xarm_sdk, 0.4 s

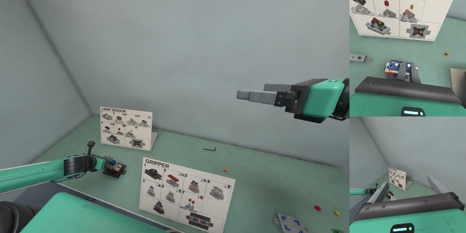R 436 -103 1507, 64 70 -32, 71 -69 -11, 110. L 391 498 1002, 64 -2 -77, -3 -100 0, 11. Base. Head 15 40. Camera 135 24 1639, 74 20 -64, 26 -96 0
right.set_servo_cartesian([435.9, -102.6, 1506.8, -161.2, -70.5, 28.1])
right.set_gripper_position(850)
left.set_servo_cartesian([391.4, 497.6, 1002.4, -179.9, -39.7, -1.7])
left.set_gripper_position(83)
base.move(0.0, 0.0, 0.0)
head.move(15.3, 39.5)

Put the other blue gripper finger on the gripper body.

right.set_servo_cartesian([436.3, -102.4, 1506.7, -161.2, -70.5, 28.0])
left.set_servo_cartesian([390.4, 496.4, 999.0, -180.2, -39.4, -1.5])
left.set_gripper_position(0)
